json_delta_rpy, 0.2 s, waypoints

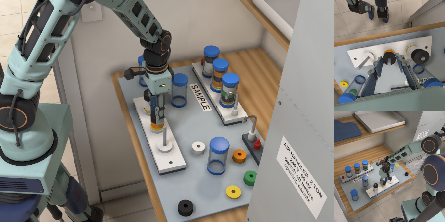R 352 237 110, 0 0 -100, -43 90 0, 44. Base. Camera 430 -692 989, -4 73 -68, 100 6 1

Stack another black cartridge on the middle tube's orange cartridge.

{"arm": {"position": {"x": 0.0, "y": 0.0, "z": -0.9}, "rotation": {"roll": -0.2, "pitch": 0.0, "yaw": 0.0}, "grip": 0.41}, "base": {"forward": 0.1, "left": -0.2, "turn_left": 0.0}}
